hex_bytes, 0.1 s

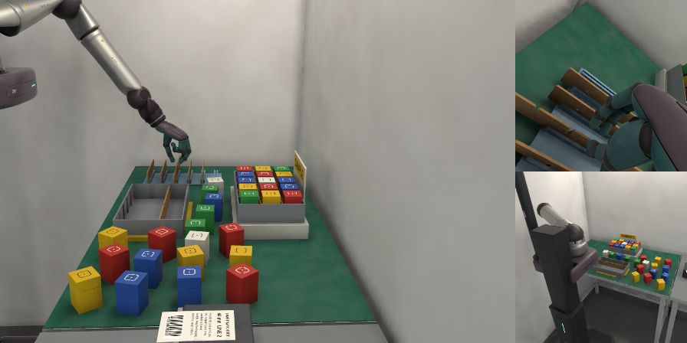R -261 443 1562, 0 100 0, 100 0 8, 13, tips 16 33 124, 24 61 126, 6 61 126, -10 40 66, -21 39 59. Base. Camera 520, 1 29 96, 100 -3 0

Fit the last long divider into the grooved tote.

8057FD836800800800DCE800800800800800800800800800800800800800800800800800800
